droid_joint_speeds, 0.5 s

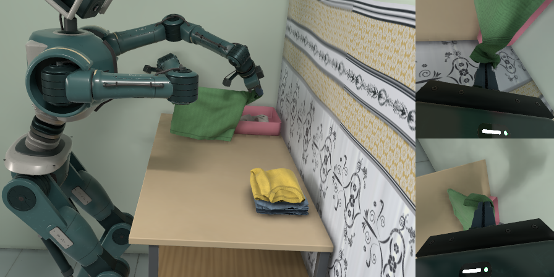R joints 91 0 -91 102 -116 40 -63, 342 252 208, 12 79 -60, -1 60 80, 3. L joints 108 23 -115 74 66 -80 51, 660 240 213, 51 49 -71, -11 86 51, 3. Torso joints 341. Base. Camera 340 -1358 646, 8 93 -37, 100 -6 6

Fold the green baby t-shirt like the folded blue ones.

[-0.01, 0.20, -0.20, 0.24, -0.07, 0.08, 0.04, 1.00, -0.22, -0.16, 0.09, -0.08, 0.00, 0.12, 0.16, 0.95, 0.000, 0.000, 0.000, 0.000]
